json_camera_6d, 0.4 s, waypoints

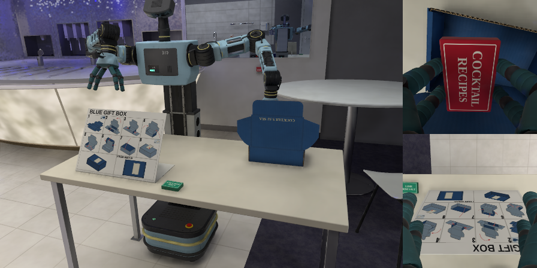R -385 -189 1288, -7 100 3, -94 -8 34, 112, tips 19 -66 131, 19 66 131, -19 66 131, -19 -66 131. L 324 -46 1524, 2 95 32, 99 3 -15, 52, tips 19 34 131, 19 -34 131, -19 -35 131, -19 34 131. Base. Camera 612, -4 -95 -32
{"right": {"position": [-0.385, -0.189, 1.288], "rotation": [-0.346, -0.002, -0.938, -0.935, -0.079, 0.345], "gripper": 0.112, "thumb": [0.019, -0.066, 0.131], "index": [0.019, 0.066, 0.131], "middle": [-0.019, 0.066, 0.131], "ring": [-0.019, -0.066, 0.131]}, "left": {"position": [0.324, -0.046, 1.524], "rotation": [0.147, -0.324, 0.935, 0.989, 0.030, -0.145], "gripper": 0.052, "thumb": [0.019, 0.034, 0.131], "index": [0.019, -0.034, 0.131], "middle": [-0.019, -0.035, 0.131], "ring": [-0.019, 0.034, 0.131]}, "base": [0.000, 0.000, 0.000]}

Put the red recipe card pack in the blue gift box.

{"right": {"position": [-0.385, -0.189, 1.288], "rotation": [-0.346, -0.001, -0.938, -0.935, -0.080, 0.345], "gripper": 0.111, "thumb": [0.019, -0.066, 0.131], "index": [0.019, 0.065, 0.131], "middle": [-0.019, 0.066, 0.131], "ring": [-0.019, -0.066, 0.131]}, "left": {"position": [0.361, -0.005, 1.521], "rotation": [0.329, -0.309, 0.892, 0.944, 0.068, -0.324], "gripper": 0.037, "thumb": [0.019, 0.019, 0.128], "index": [0.019, -0.010, 0.125], "middle": [-0.019, -0.012, 0.126], "ring": [-0.019, 0.012, 0.126]}, "base": [0.000, 0.000, 0.000]}
